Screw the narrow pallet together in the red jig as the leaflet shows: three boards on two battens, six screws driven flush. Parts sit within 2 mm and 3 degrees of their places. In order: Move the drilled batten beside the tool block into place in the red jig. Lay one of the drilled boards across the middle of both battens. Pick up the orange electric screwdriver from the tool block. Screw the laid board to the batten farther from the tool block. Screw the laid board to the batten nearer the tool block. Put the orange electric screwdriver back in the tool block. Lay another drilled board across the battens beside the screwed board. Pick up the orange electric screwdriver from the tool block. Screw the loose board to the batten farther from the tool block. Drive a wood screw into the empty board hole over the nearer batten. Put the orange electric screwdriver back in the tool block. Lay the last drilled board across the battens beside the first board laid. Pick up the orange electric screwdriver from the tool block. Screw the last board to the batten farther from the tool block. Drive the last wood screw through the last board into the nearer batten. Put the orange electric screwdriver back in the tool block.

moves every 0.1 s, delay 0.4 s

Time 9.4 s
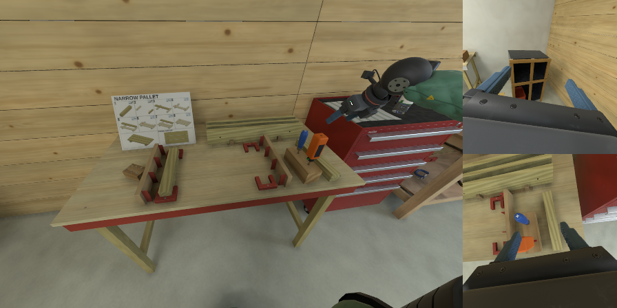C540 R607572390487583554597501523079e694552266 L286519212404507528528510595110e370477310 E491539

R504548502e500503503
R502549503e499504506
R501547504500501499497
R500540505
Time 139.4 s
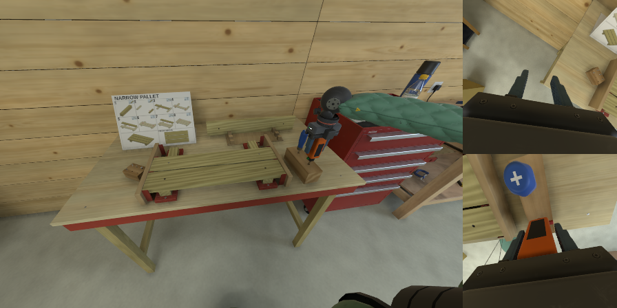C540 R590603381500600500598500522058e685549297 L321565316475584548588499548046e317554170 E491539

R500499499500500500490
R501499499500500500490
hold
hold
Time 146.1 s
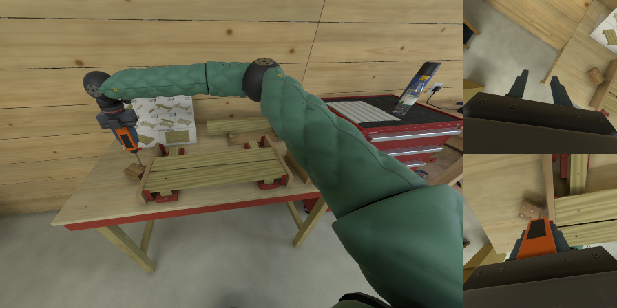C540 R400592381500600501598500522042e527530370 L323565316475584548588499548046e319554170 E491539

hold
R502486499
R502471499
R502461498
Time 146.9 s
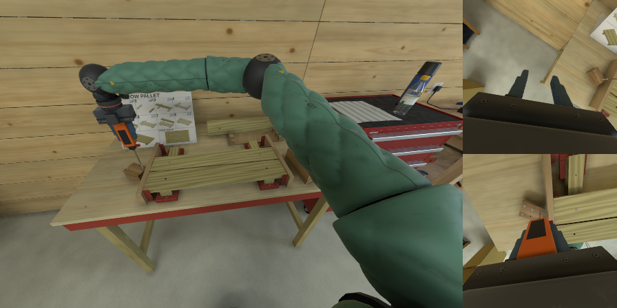C540 R400585380500600501597500522042e527527369 L323565315475584548588499547046e319554169 E491539

R529479467
R533483471
R536488476
R539493481
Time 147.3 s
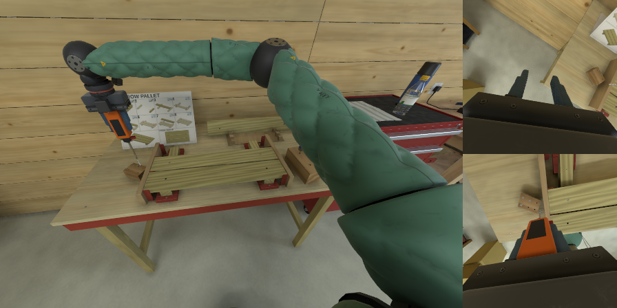C540 R405572372499600503598500521042e532519369 L323565315475584548588499547046e319554169 E491539

R539498486
R536502491
R530504495
R522504497
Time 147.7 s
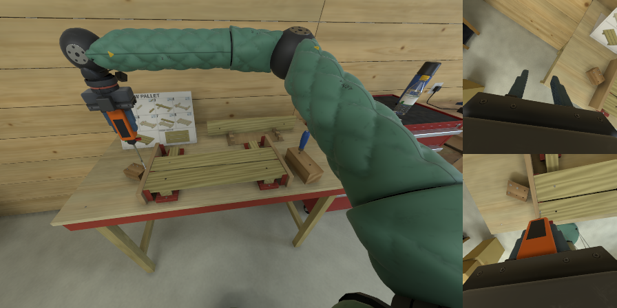C540 R419567361499600503598500521042e544513370 L323565316475584548588499547046e319554170 E491539

R514503498
R507501498
hold
R502498499
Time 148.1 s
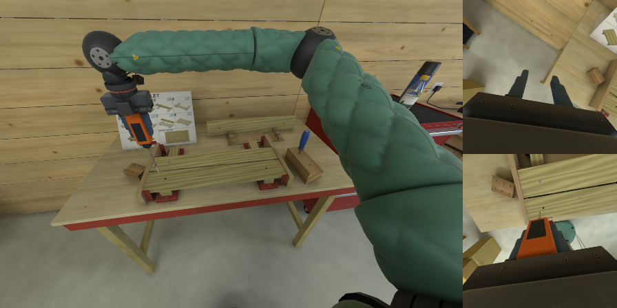C540 R432568358499600502598500521042e557514371 L322565316475584548588499547046e318554170 E491539

hold
hold
hold
hold
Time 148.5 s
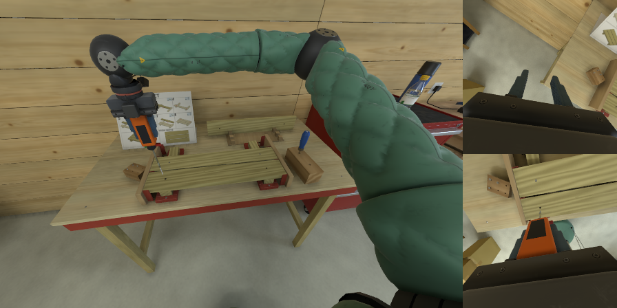C540 R434569358500600502598500521042e560514371 L322565315475584548588499548046e319554169 E491539

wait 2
R501510501
R501521504
R501519503
R501508501
R502503499
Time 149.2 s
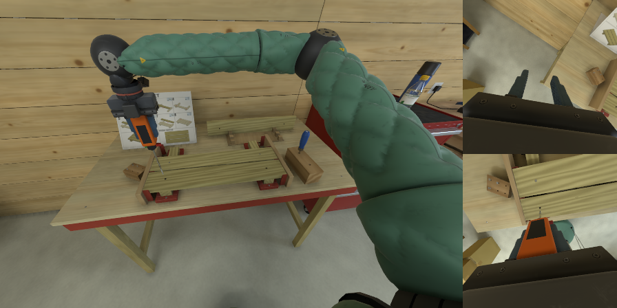C540 R435570358500600502598500521042e561514371 L322565315475584548588499547046e319554169 E491539

R502502498
hold
hold
hold
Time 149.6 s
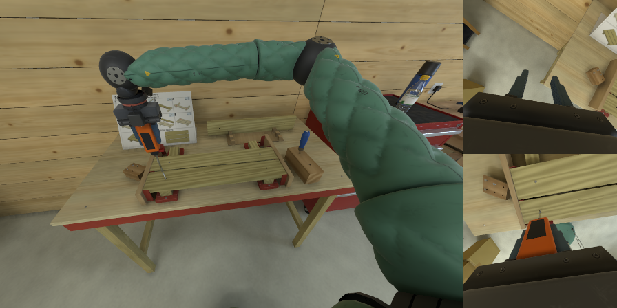C540 R434577359500600502598500521042e560518372 L322565315475584548588499547046e319554169 E491539

R501502499
R501507499
R501509499
R501508499e494504501
R502507499
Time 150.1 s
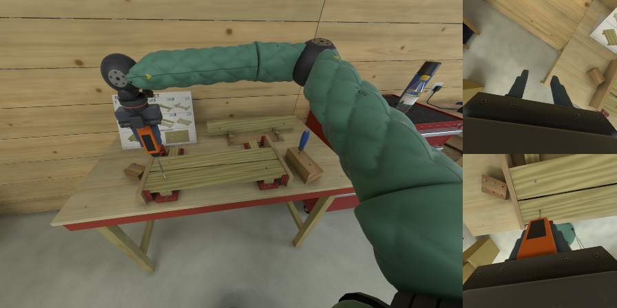C540 R435578359500600502598500521042e561519373 L322565315475584548588499548046e319554169 E491539

R502506499
hold
R501505500
R501505500
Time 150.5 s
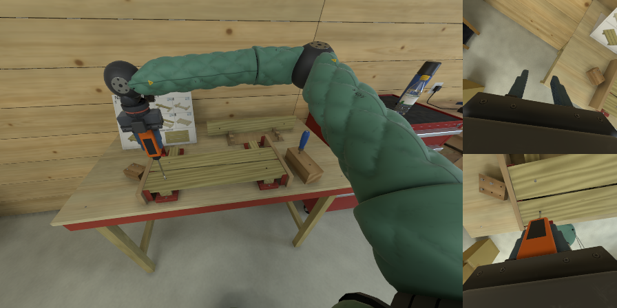C540 R434583359500600502598500521042e560521373 L322565315475584548588499548046e319554169 E491539

hold
R501506499
hold
hold
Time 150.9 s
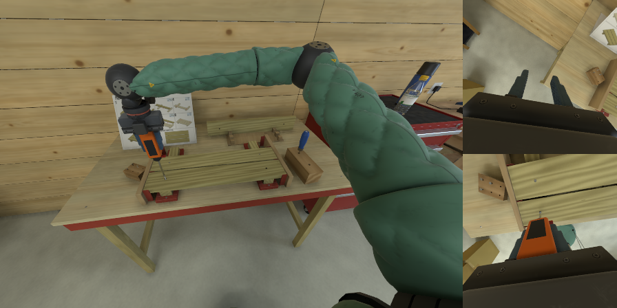C540 R434583359499600502598500522042e560521374 L322565316475584548588499548046e318554170 E491539

hold
hold
R501505499
hold
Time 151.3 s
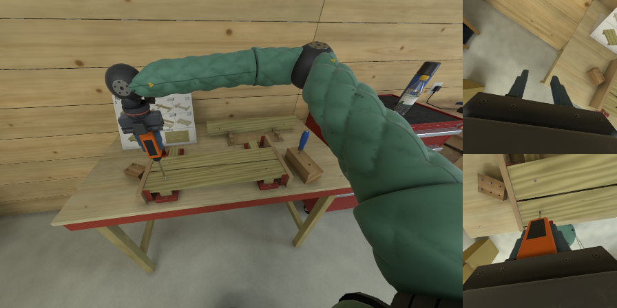C540 R434584359500600502598500522042e560521374 L322565316475584548588499547046e318554170 E491539

R501505499
hold
R501505499
hold
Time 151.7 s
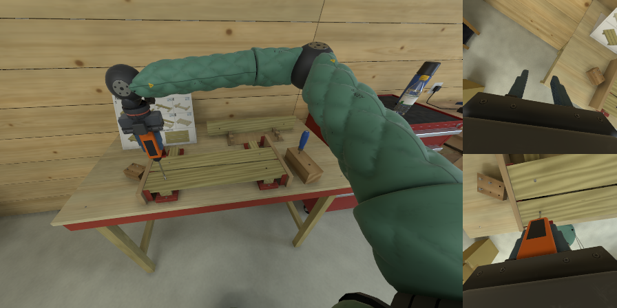C540 R434584359500600502598499522042e560521373 L322565316475584548588499548046e318554170 E491539

R501505499
hold
R501505499
hold
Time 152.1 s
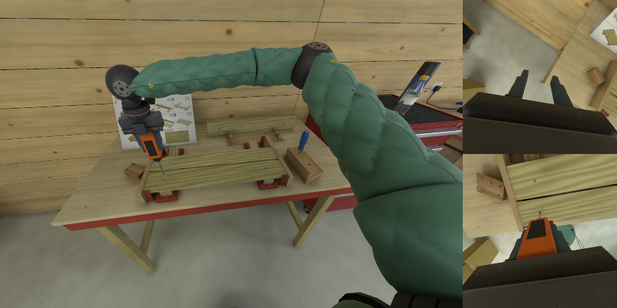C540 R434584359500600502598499522042e560521374 L322565316475584548588499547046e318554170 E491539

R501505499
hold
R501505499
hold
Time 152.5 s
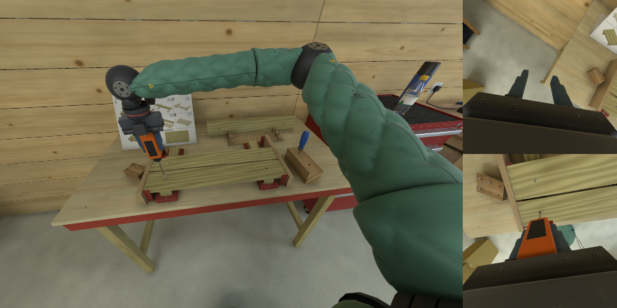C540 R434584359500600502598499522042e560521374 L322565316475584548588499548046e318554170 E491539

R501506499
hold
hold
hold
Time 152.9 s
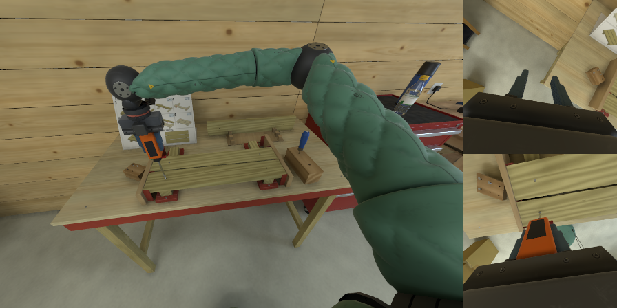C540 R434584359500600502598499522042e560522374 L322565316475584548588499548046e318554170 E491539

hold
R501506499
hold
hold
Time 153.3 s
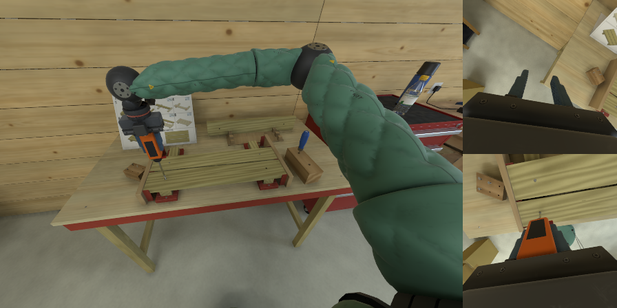C540 R434585359500600502598499522042e559522374 L322565316475584548588499548046e318554170 E491539

hold
R501506500
hold
hold
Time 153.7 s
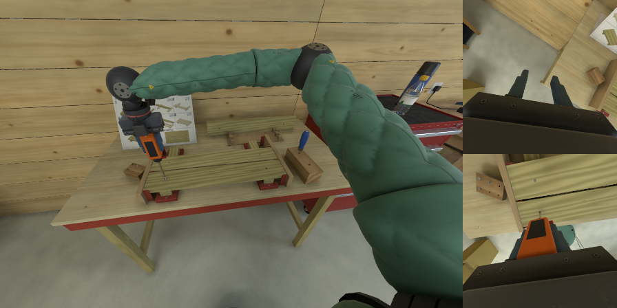C540 R434585359500600502598499522042e559522374 L322565316475584548588499547046e318554170 E491539

R502506499
hold
R501506499
hold
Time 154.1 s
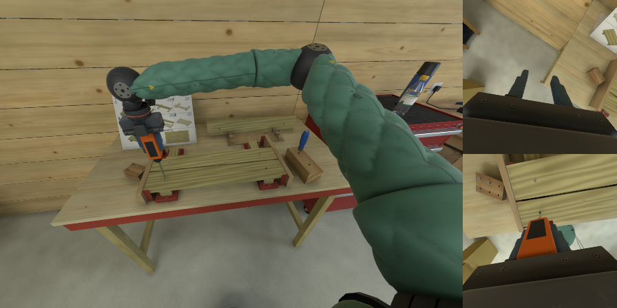C540 R434585359500600502598499522042e560522374 L322565316475584548588499548046e318554170 E491539

R501506499
hold
hold
R501506500
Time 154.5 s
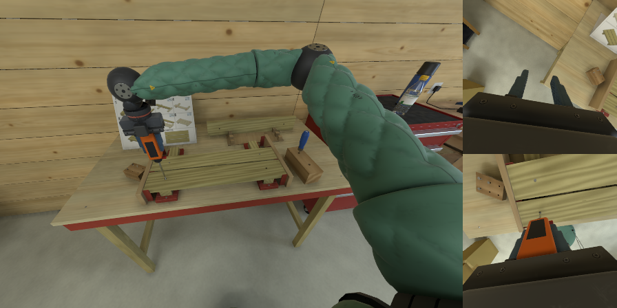C540 R434585359500600502597500522042e560522374 L322565316475584548588499548046e318554170 E491539

hold
R501506499
hold
hold
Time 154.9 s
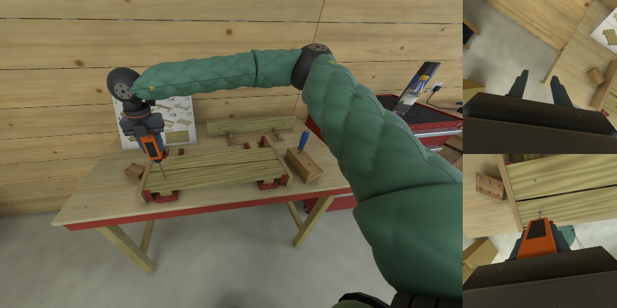C540 R434585359500600502597499522042e560522374 L322565316475584548588499548046e318554170 E491539

R501507499
R501508499
hold
R501508500
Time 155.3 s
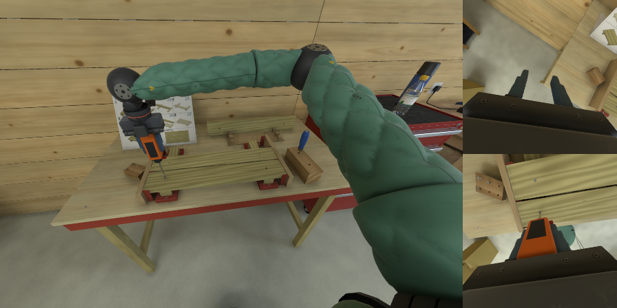C540 R434586359500600502597499522042e560522374 L322565316475584548588499547046e318554170 E491539

R501508500
hold
R501509499
hold
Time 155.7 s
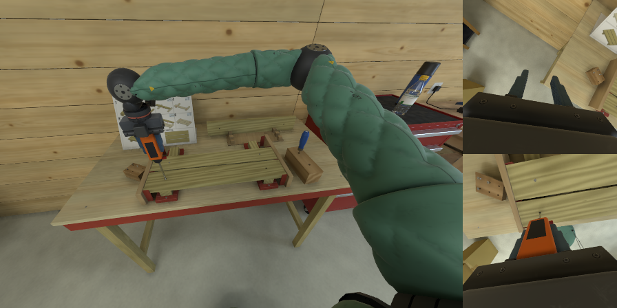C540 R434586359500600502597499522042e559522374 L322565316475584548588499547046e318554170 E491539

hold
hold
hold
hold
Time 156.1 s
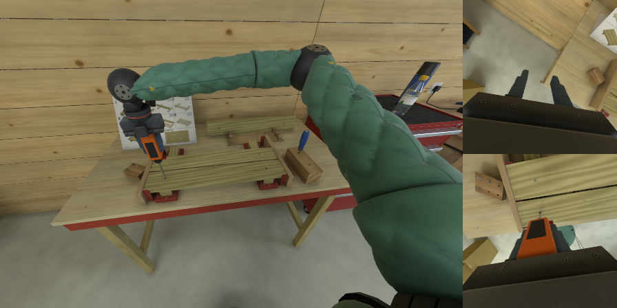C540 R434586360500600502597499522042e559523374 L322565316475584548588499548046e318554170 E491539

R502508499
hold
R501509500
hold
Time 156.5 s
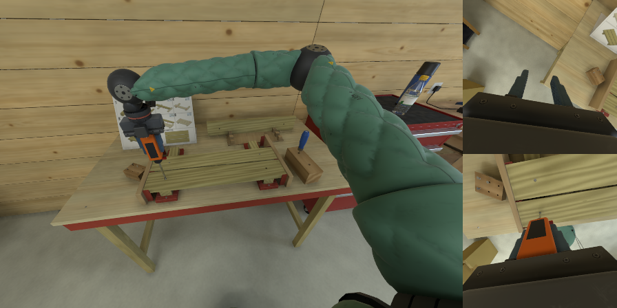C540 R434586359500600502597499522042e559523374 L322565316475584548588499548046e318554170 E491539

hold
hold
R501509499
hold
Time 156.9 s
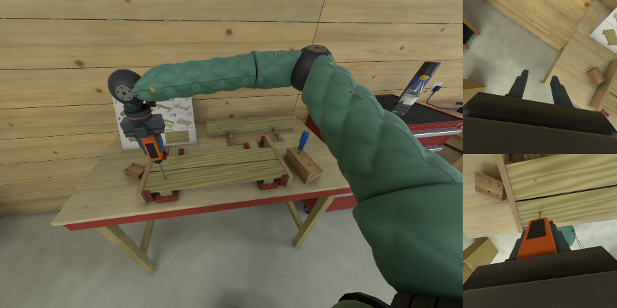C540 R434586360500600502597500522042e560523374 L322565316475584548588499547046e318554170 E491539

hold
hold
R501509500
hold
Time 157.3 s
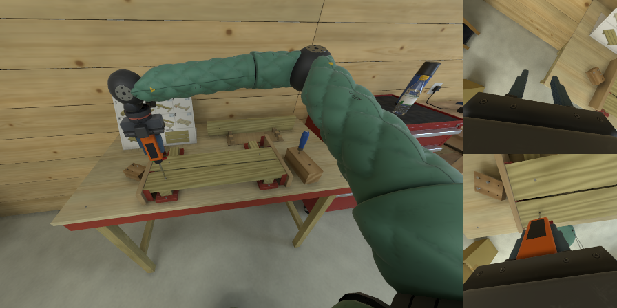C540 R434587360500600502597499523042e559523374 L322565316475584548588499548046e318554170 E491539

hold
R502509499
hold
R501509499
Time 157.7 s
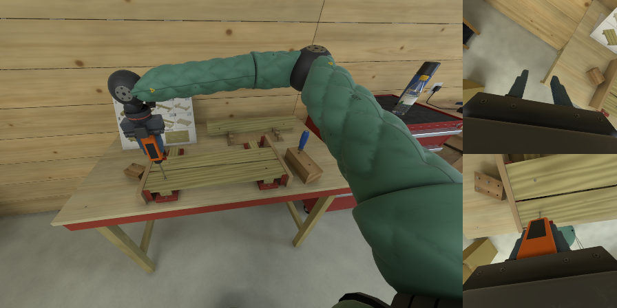C540 R434587360500600502597499523042e559523374 L322565316475584548588499547046e318554170 E491539

R501509500
hold
hold
R501509499
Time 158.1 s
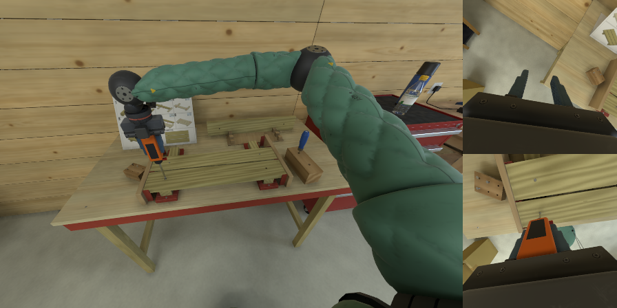C540 R434587359500600502597500523042e560523374 L322565316475584548588499548046e318554170 E491539

hold
R501510499
hold
hold
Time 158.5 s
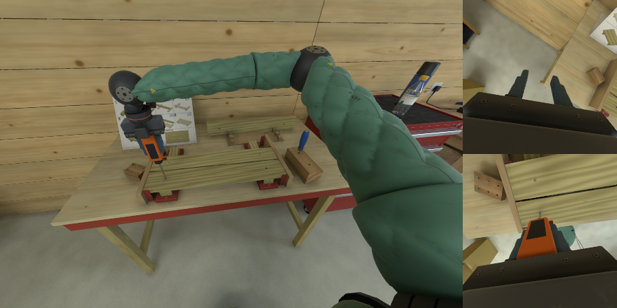C540 R434587360500600502597499523042e559523374 L322565316475584548588499548046e318554170 E491539

hold
R501510500
hold
hold
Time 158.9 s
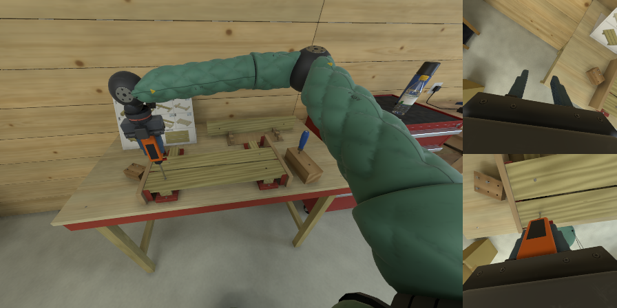C540 R434587360500600502597499523042e559523374 L322565316475584548588499547046e318554170 E491539

hold
R501510499
hold
hold
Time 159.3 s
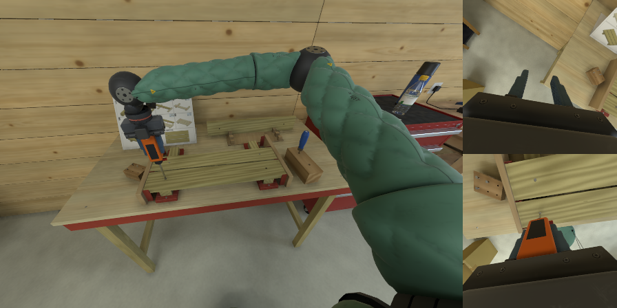C540 R434588360500600502597499523042e559524374 L322565316475584548588499548046e318554170 E491539

R501510500
hold
hold
R502510499
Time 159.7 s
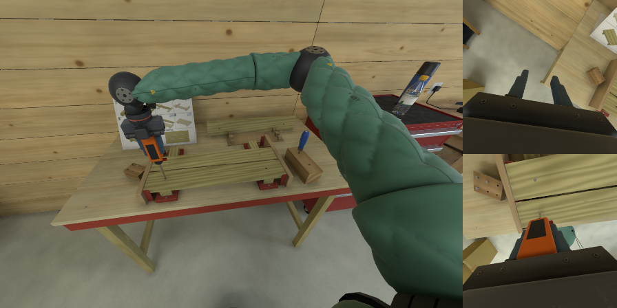C540 R434588360500600502597499523042e559524374 L322565316475584548588499547046e318554170 E491539

hold
hold
R501510500
hold
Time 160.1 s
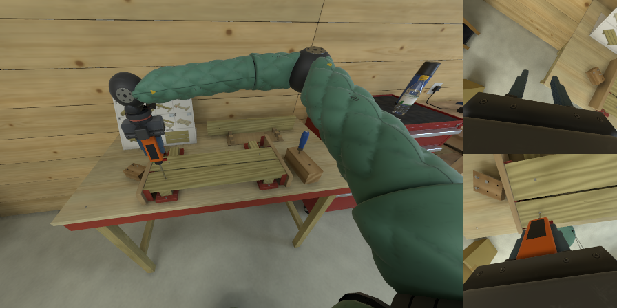C540 R434588360500600502597499523042e559524374 L322565316475584548588499548046e318554170 E491539

hold
R501511499
R501512499
hold
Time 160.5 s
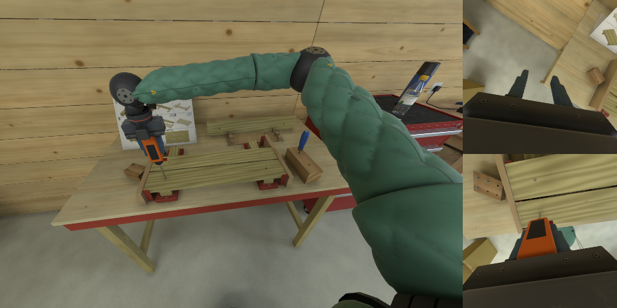C540 R434588360500600502597500523042e559524374 L322565316475584548588499547046e318554170 E491539

R501513500
hold
hold
hold
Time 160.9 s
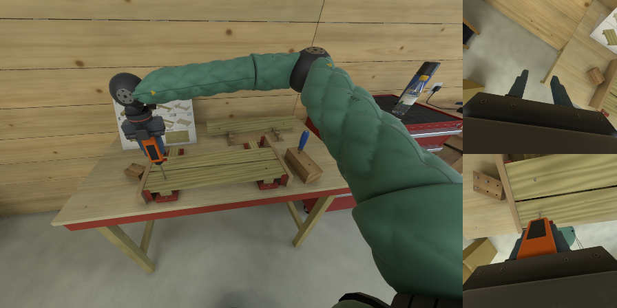C540 R434588360500600502597499523042e559524375 L322565316475584548588499547046e318554171 E491539

hold
hold
hold
hold
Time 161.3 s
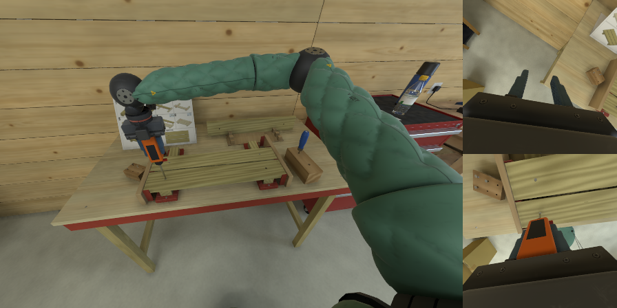C540 R434589360500600502597499524042e559524375 L322565316475584548588499548046e318554171 E491539

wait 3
R502504499
R501494500
R498482501
R491473502
R476478506
R460490512
R452497516
R450499518
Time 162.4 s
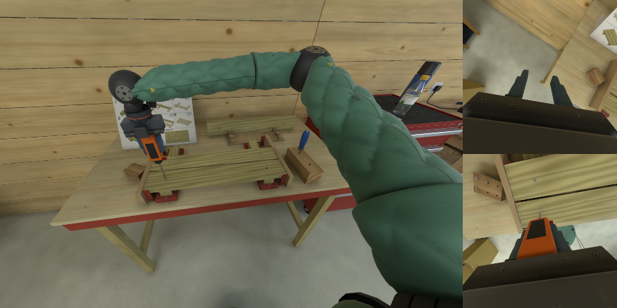C540 R434586360500600501598499521042e559523373 L322565316475584548588499547046e318554170 E491539

R451499518
R452498517
R455499516
R457502515
